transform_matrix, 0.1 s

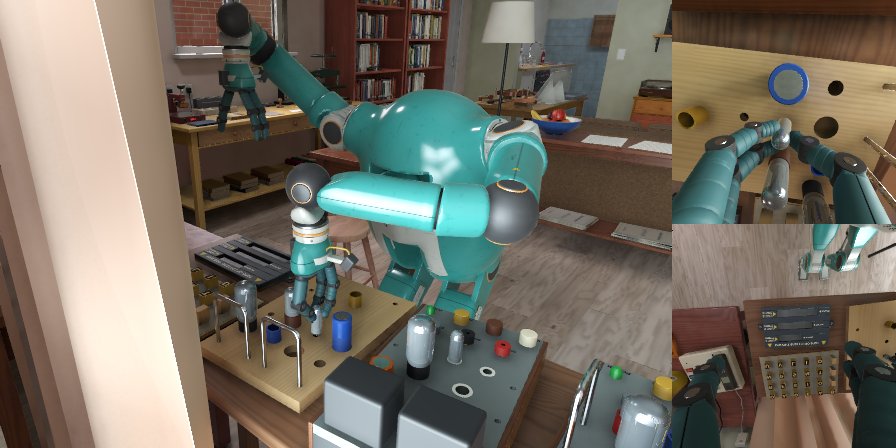R 363 -299 321, 0 0 -100, 0 100 0, 126, tips 0 -75 146, 12 74 147, -12 74 147. L 526 92 71, -7 -1 -100, 99 13 -7, 6, tips 0 12 144, 12 -12 146, -12 -11 146. Base. Camera 1058 603 520, -70 -61 -36, -66 75 1
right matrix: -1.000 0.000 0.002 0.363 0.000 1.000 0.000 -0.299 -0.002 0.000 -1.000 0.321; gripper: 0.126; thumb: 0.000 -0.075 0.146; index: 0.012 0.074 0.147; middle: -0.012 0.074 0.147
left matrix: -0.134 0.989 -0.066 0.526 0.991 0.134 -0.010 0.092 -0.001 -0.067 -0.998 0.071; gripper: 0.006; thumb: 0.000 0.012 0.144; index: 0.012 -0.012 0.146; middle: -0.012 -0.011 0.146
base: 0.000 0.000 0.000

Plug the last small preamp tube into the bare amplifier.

left matrix: -0.134 0.989 -0.066 0.525 0.991 0.134 -0.011 0.097 -0.002 -0.067 -0.998 0.100; gripper: 0.000; thumb: 0.000 -0.017 0.126; index: 0.012 0.012 0.133; middle: -0.012 0.014 0.133
